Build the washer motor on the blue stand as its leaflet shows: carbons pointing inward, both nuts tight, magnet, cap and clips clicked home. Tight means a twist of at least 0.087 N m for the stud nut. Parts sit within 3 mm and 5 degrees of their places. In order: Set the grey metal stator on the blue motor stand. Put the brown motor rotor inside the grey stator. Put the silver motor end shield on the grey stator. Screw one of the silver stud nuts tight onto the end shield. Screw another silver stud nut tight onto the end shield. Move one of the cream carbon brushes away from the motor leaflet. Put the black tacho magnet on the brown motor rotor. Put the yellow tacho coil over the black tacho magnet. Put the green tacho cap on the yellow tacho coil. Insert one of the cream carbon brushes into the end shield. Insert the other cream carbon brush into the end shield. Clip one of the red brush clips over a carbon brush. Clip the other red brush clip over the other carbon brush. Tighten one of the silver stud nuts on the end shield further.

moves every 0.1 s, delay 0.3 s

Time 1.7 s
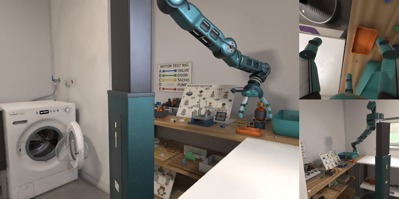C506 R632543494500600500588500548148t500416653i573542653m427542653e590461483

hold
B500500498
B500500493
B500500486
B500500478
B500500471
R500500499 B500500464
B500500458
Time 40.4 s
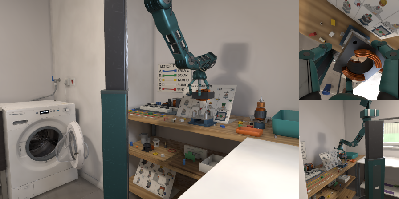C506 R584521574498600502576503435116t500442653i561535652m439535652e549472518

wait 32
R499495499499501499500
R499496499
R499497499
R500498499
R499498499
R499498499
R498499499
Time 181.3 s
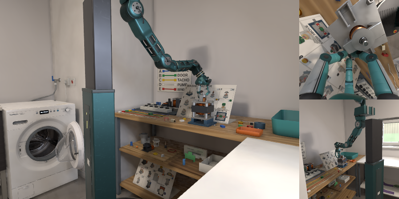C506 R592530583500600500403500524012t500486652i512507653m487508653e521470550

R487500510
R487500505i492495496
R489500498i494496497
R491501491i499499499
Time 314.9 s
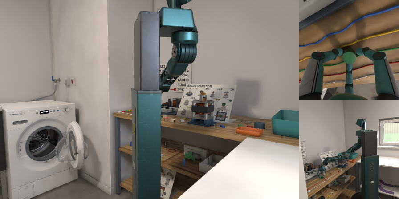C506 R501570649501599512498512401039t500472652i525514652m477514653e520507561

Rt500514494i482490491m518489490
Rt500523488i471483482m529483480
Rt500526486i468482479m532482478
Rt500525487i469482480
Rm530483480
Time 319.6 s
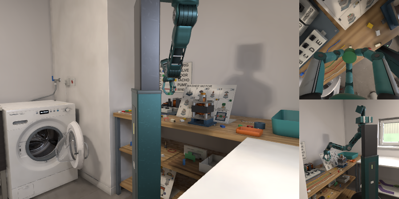C506 R542524624508600497462500408031t500477651i522513651m481511651e537485546

R539485450499515500500i469481479m530484481
R536484450500515500500i469481479m530484481
R533483451501515500500i469481479m530484481
R530483455502514500500i469481479m530484481
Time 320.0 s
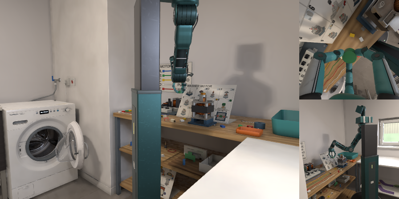C506 R560519606506600493443498418031t500477651i522513651m481511651e544492536

R528484460503513499500i469481479m530484481
R526484467504511498500i469481479m530484481
R525484474505510497500i469481479m530484481
R522487479505509497500i469481479m530485481
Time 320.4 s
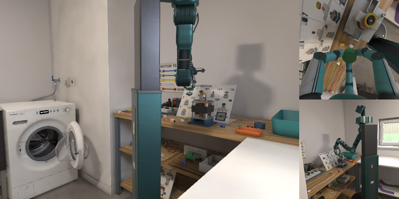C506 R574512586504600495427500431031t500477651i522513651m481511651e549497527

R519490483504508497500i469481479m530485481
R515496486503506497500i469481479m530485481
R512501489503504498500i469481479m530485481
R508508493502503499500i469481479m530485481
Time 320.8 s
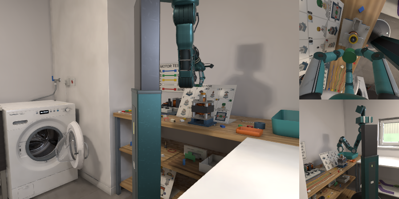C506 R584506574507600502418507443031t500477651i522513651m481511651e552499521

R504514496501502499500i469481479m530485481
R501518498i470481479m530485481
R500519498i470481479m530485481
R500512499i470481479m530485481
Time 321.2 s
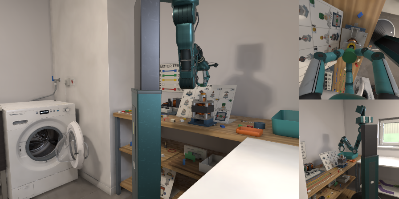C506 R590506569510599506414511449031t500477651i522513651m481511651e553501517

Ri470481479m530485481
R500500500i470481479m530485481
Ri470481479m530485481
Ri470481479m530485481
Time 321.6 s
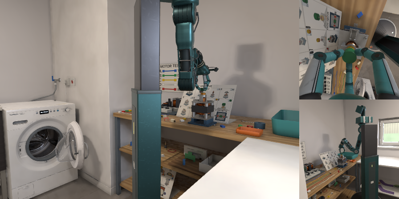C506 R590513569510599506414512450031t500477651i522513651m481511651e551503511

Ri470480479m530485481
R500500500i470480479m530485481
Ri470480479m530485481
Ri470480479m530485481
Ri470480479m530485481
Rt501525487i470480479m530485481
R500501500t501525487i470480479m530485481
R500504501t501525487i470480479m530485481
R500507501499500501500t501525487i470480479m530485481
R500507500t501525487i470480480m530485482
R500506500t501525487i470480480m530485482
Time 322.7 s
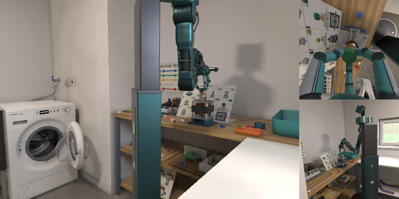C506 R590513569511599506414512450031t500477651i522513651m481511651e551503511

R500505500t501525487i470480479m530485481
R500505500t501525487i470480479m530485481
R500505500t501525487i470480479m530485481
R500506500t501525487i470480479m530485481
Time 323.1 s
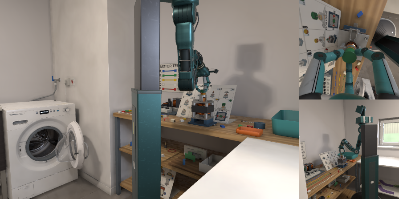C506 R590516569510599505414511450031t500477651i522513651m481511652e550503510

R500506500t501525487i470480479m530485481
R500506500t501525487i470480479m530485481
R500505500i470480479m530485481
R500506500t501525487i470480480m530485482
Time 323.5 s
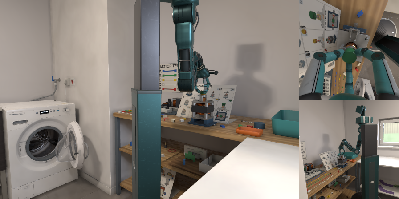C506 R590518569510599505414511450031t500477651i522513651m481511652e550503509

R500508500t501525487i470480480m530485482
R500509500499500500500t501525487i470480480m530485482
Rt501525487i470480480m530485482
Rt501525487i470480480m530485482
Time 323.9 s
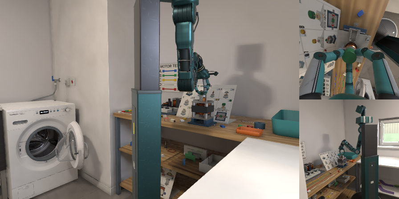C506 R590520569510599506414512450031t500477651i522513651m481511651e549504508

Rt501525487i470480480m530485482
Rt501525487i470480480m530485482
Rt501525487i470480480m530485482
Rt501525487i470480480m530485482
Rt501525487i470480480m530485482
Rt501525487i470480480m530485482
Rt501525487i470480480m530485482
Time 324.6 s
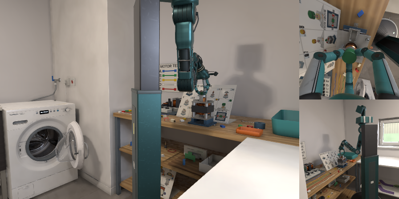C506 R590520569511599505414512450031t500477651i522513651m481511651e549504508

Rt501525487i470480480m530486482
Rt501525487i470480480m530486482
R501506500t501525487i470480480m530486482
R501503500t501525487i470480480m530486482
R501500500t501525487i470480480m530486482
R501497500t501525487i470480480m530486482
R500496500t501525487i470480480m530486482
R500496500t501525487i470480479m530486482
Rt501525487i470480479m530486482
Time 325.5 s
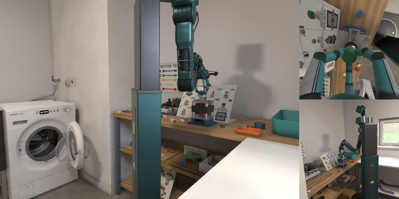C506 R590520569510599505414511450031t500477651i522513651m481511651e549504508

Rt501525487i470480479m530486482
Rt501525487i470480479m530485482
Rt501525487i470480479m530486482
Rt501524487i471480480m529486483
Rt500512495i485490493m515493494
Rt500499500i499500500m501500500
Ri501500500m499500500
Rt500499499i501501499m499501499
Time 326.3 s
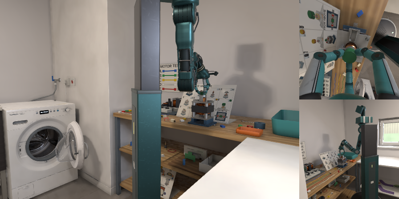C506 R590519569510599504414511450031t500477651i522513651m480511652e550504508

Rt500498500i501500499m499501499
Rt500497500i502501499m498501499
Rt500494500i505503500m493504500
Rt500495501
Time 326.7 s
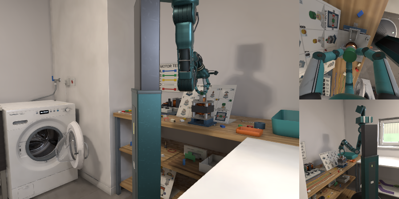C506 R590518569510599505414511450036t500474651i525514652m478513652e550503509

Rt500496501i502501501m495503501
hold
hold
hold
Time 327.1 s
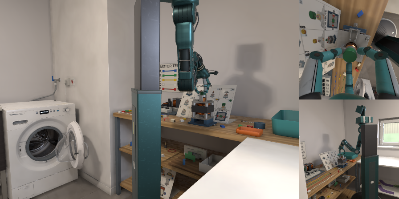C506 R590519569510599505414511450048t500469652i529517652m472516652e550503509

R500488500t500504500i498499500m503498500
R500478501t500505500i496498500m505497500
R497478505499501502500t500505500
R492488509497502504500t500504500i496498500m505497500
R483500517495505507500t500501500i499499500m502499500
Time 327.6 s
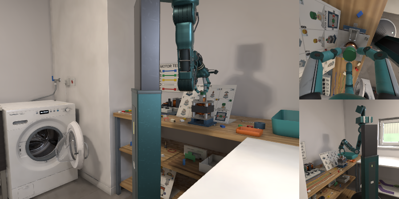C506 R590515569510599505414511450046t500469653i528516652m472516653e550503510

R475510524493508510500t500506498i494496498m507496497
R466517528492511511500t500501500i499499500m501499500
R459522529492512510500t500503499i497498499m504498499
R452526527493514507500t500498501i501500501m498501501
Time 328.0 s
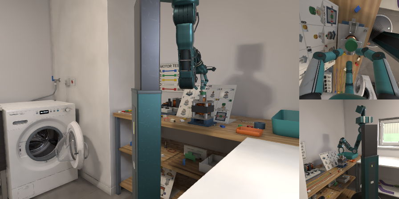C506 R585512574503600500411503454037t500474653i524514652m477513653e552500518

R449530523494514504500
R448535516497514500500
R450538508499513497500
R456539499503511495500
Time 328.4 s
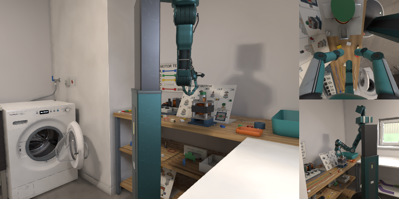C506 R567522585490599489405487472032t500476652i522512652m480512652e549496529

R462540492505508494500
R472537487507505494500
R480534486507504495500
R488531489506502497500
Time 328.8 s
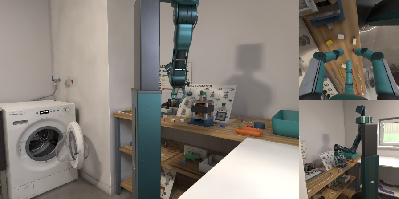C506 R547538587493599490401492488034t500475653i522513652m479512652e540497528

R493529493504501498500
R497525497
R499522499
R499514499
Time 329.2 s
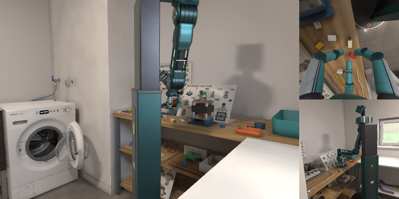C506 R540552582500600499400500492034t500475653i522513652m478512652e537501518

hold
hold
hold
hold
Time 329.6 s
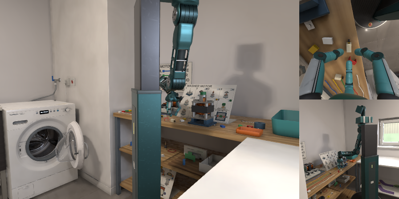C506 R539560582500600500400500493034t500475653i522513652m478512652e537502516

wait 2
R501510500500499500500
R502519500
R502520500500499500500
R501514500
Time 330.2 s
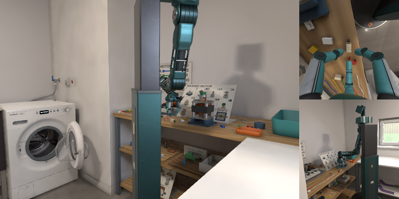C506 R539560582500600500400500493034t500475653i522513652m478512652e537502516

R500509500
R500506500
hold
hold
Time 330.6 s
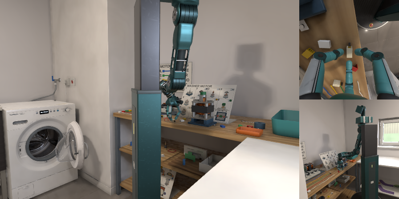C506 R540567581500600500400500491034t500475653i522513652m478512652e537502516

hold
Rt500505500i496498500m504498500
hold
Rt500505500i496498500
Rt500505500i496498500m504498500
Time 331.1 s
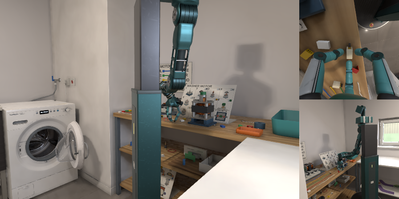C506 R540568582500600500400500491034t500475653i522513652m479512652e537501516

Rt500505500i496498500m504498500
Rt500505500i496498500m504498500
Rt500505500i496497500m504498500
Rt500500499i500500499m504498500
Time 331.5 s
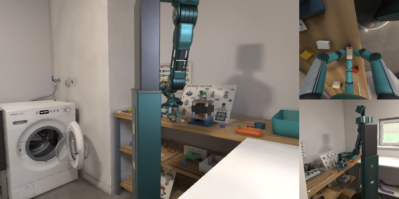C506 R540568581500600500400500491022t500482653i518510652m483510652e537502516

Rt500502499i498499499m501500500
Rt500505497i494496497m505497497
Rt500508497i491495496m506497496
Rt500506498i493496497m505497497
hold
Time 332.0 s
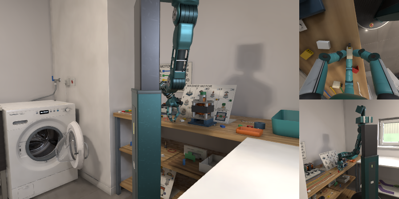C506 R540568581500600500400500491017t500484653i516509653m486508653e537502516

Rm504498498
Ri493496497
hold
hold
R500497500
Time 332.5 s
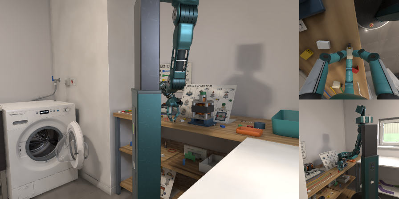C506 R540568581500600500400500491015t500485653i516509652m487508652e537502516

R500492500
R501484500
R501478501
R503478502
R504481503499499501500
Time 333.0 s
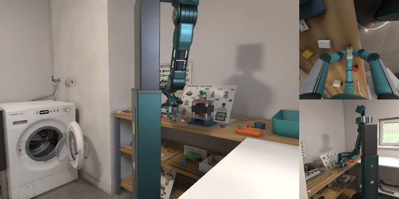C506 R540566582500600500400500491016t500485653i516509652m487508652e537502516

R507482503i493495497
R509481504500498501500i493495497m505497498
R511479505500498502500t500506497i493495496
R513478505499498502500i493495496
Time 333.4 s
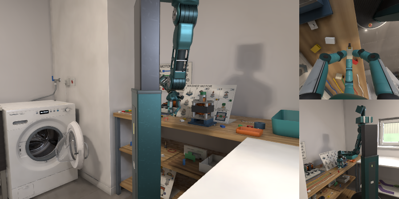C506 R541557582499600499400499490015t500485653i516509652m487508652e537502516

R516476506499497502500i493494496
R518474505500497501500i492494496
R520471504500496501500i492494496m506497497
R522470502500496501500t500507497i492494496
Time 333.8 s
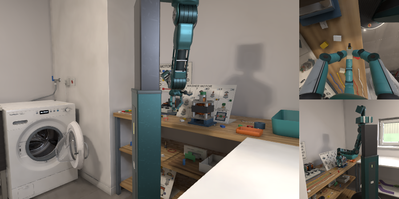C506 R546548584497600499401497488015t500485652i515509652m487508652e538501518

R524469500500496501500i492494496
R526467498500495500500i492494496
R526467497500495500500i492494496m506497497
R526469495501495500500i492494496
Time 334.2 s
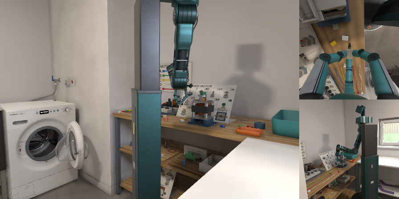C506 R554536586495600499402495482015t500485652i515509652m487507652e541500521

R525471493501495499500i492493496m506497497
R523473492500495498500i492493496m506497497
R521476491500496498500i492493496m506497497
R520478491500496498500i492493496m506497497
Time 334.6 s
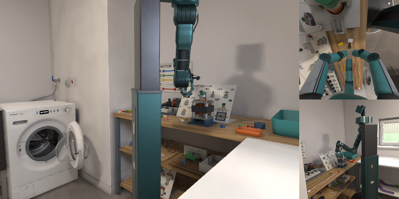C506 R565523584495600500403495475015t500485652i515509652m487507652e545499524

R518482491500497498500i492493496m506497497
R515486492500497498500i492493496m506497497
R512492493500498498500i492493496m506497497
R509497495500498498500i492493495m506497497
